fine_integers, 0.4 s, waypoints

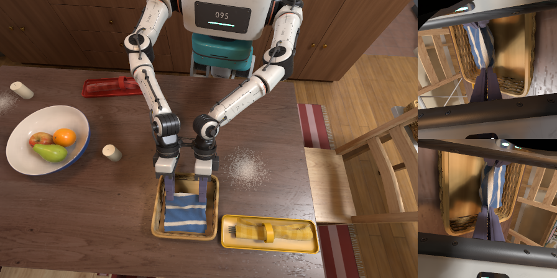R 773 -56 74, 63 9 -77, 77 10 63, 3. L 757 52 74, 62 8 -78, -77 -10 -63, 3. Base. Camera 854 82 754, -42 -7 -90, -19 98 2
77298,-5595,7386,17209,19578,7026,308,75730,5220,7410,-19278,16915,-6000,326,0,0,0

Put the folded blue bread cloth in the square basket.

75449,-5885,5378,17974,20504,5745,574,73873,4993,5384,-20327,17708,-4945,521,26,-1,3
